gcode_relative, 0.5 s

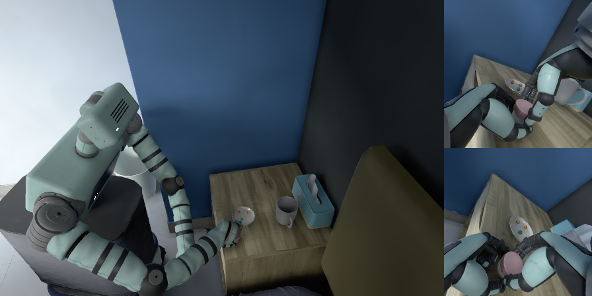R 626 50 512, -1 0 -100, 32 95 -1, 33, tips 10 16 104, 21 62 105, 6 61 105. L 622 47 495, 94 16 -29, 17 -99 0, 17, tips 13 -20 104, 12 -62 105, 5 -38 53. Base. Camera 719 -598 1546, -15 74 -65, 98 17 -3

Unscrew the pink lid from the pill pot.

T1 G91 G1 X0.8 Y1.8 Z1.3 A0.0 B-0.2 C31.5 S32.3
T1 M100 (thumb) 1.0 -14.5 2.3
T1 M100 (index) 1.1 8.9 1.3
T1 M100 (middle) 0.3 6.5 1.2
T2 G91 G1 X0.0 Y0.0 Z0.0 A0.0 B0.0 C0.0 S2.5
T2 M100 (thumb) -0.1 3.8 1.1
T2 M100 (index) -0.1 -2.8 0.8
